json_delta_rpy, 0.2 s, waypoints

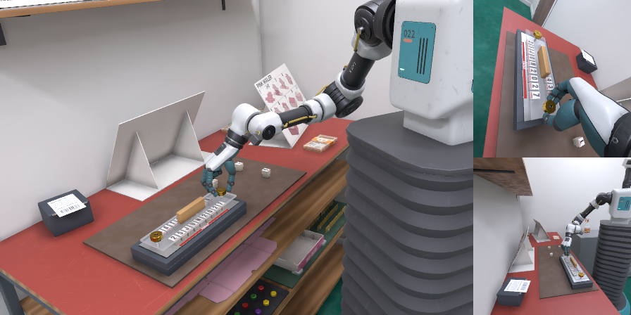R 377 -386 86, -1 -1 -100, 100 1 -1, 27, tips 16 26 124, 24 69 125, 6 68 125, -10 42 56, -22 42 51. Base. Camera 641 618 637, -28 -87 -40, -94 33 -7

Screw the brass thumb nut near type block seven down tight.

{"arm": {"position": {"x": 0.1, "y": 0.1, "z": 0.7}, "rotation": {"roll": 0.4, "pitch": -0.5, "yaw": 21.2}, "thumb": {"thumb_x": -0.3, "thumb_y": 1.0, "thumb_z": -0.2}, "index": {"index_x": -0.1, "index_y": -0.9, "index_z": -0.2}, "middle": {"middle_x": 0.0, "middle_y": -0.1, "middle_z": -0.1}, "ring": {"ring_x": -0.1, "ring_y": -0.2, "ring_z": -0.1}, "little": {"little_x": 0.3, "little_y": 0.0, "little_z": 0.0}}, "base": {"forward": -0.1, "left": 0.1, "turn_left": 0.0}}
